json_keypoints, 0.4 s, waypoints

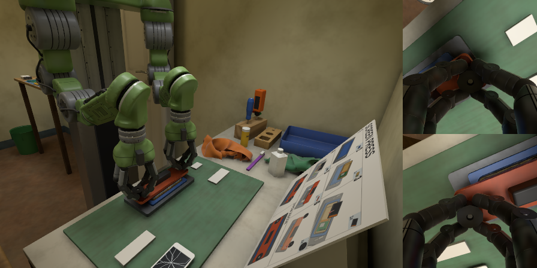R 469 -210 65, 0 0 -100, 29 96 0, 5, tips 18 -10 146, 18 11 146, -18 11 146, -18 -10 146. L 457 -41 67, 0 -1 -100, 54 84 0, 3, tips 20 8 146, 18 -11 146, -18 -7 145, -18 8 145. Base. Camera 875 -461 430, -57 71 -40, 77 64 4
{"right": {"points": [469.2, -209.8, 185.4, 465.8, -222.1, 65.4, 473.1, -198.2, 65.3], "thumb": [18.3, -10.5, 145.9], "index": [18.4, 10.5, 145.9], "middle": [-18.4, 10.6, 145.7], "ring": [-18.4, -9.7, 145.7]}, "left": {"points": [456.8, -40.6, 186.6, 463.1, -31.6, 66.6, 450.7, -50.9, 66.7], "thumb": [19.9, 8.3, 145.5], "index": [18.4, -10.7, 146.2], "middle": [-18.4, -6.9, 144.7], "ring": [-18.4, 8.0, 145.3]}, "base": [0.0, 0.0, 0.000]}

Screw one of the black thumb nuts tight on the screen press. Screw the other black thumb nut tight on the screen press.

{"right": {"points": [470.4, -209.1, 184.7, 460.7, -213.0, 64.7, 479.3, -205.8, 64.6], "thumb": [17.7, -6.4, 144.1], "index": [19.4, 4.6, 143.9], "middle": [-17.4, 5.6, 144.2], "ring": [-17.4, -3.7, 143.6]}, "left": {"points": [456.7, -40.1, 184.8, 468.4, -38.4, 64.8, 444.8, -41.9, 64.8], "thumb": [18.8, 9.5, 146.2], "index": [18.4, -9.8, 146.2], "middle": [-18.4, -9.8, 145.7], "ring": [-18.4, 9.9, 146.0]}, "base": [0.0, 0.1, 0.000]}
